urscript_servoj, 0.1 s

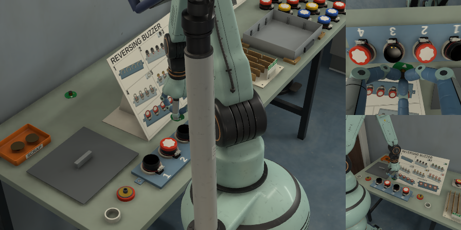R joints 32 21 136 9 20 -99, 282 -178 918, 0 1 -100, 53 85 1, 8, tips 0 -13 132, 10 6 132, -10 6 132. Torso joints 312. Base. Camera -493 927 1996, 45 -63 -62, -81 -59 1
servoj([0.5546, 0.3643, 2.3669, 0.1597, 0.3418, -1.7197])
rq_move(241)
set_thumb([0.000, -0.013, 0.132])
set_index([0.010, 0.006, 0.132])
set_middle([-0.010, 0.006, 0.132])
set_torso([0.312])
set_base([0.000, 0.000, 0.0000])

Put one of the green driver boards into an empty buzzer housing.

servoj([0.6163, 0.4568, 2.3690, 0.1924, 0.2455, -1.8346])
rq_move(255)
set_thumb([0.000, -0.007, 0.128])
set_index([0.003, 0.002, 0.126])
set_middle([-0.002, 0.002, 0.126])
